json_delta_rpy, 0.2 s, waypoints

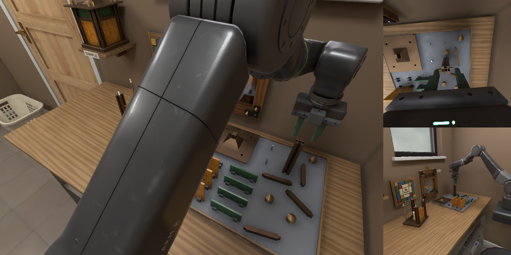R 715 -192 192, 8 0 -100, 0 -100 0, 38. Base. Camera 188 -128 596, 64 40 -66, 51 -86 -3

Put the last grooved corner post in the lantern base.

{"arm": {"position": {"x": -0.9, "y": 4.3, "z": -1.2}, "rotation": {"roll": 0.1, "pitch": 0.0, "yaw": -0.1}}, "base": {"forward": 0.4, "left": 0.2, "turn_left": 0.0}}
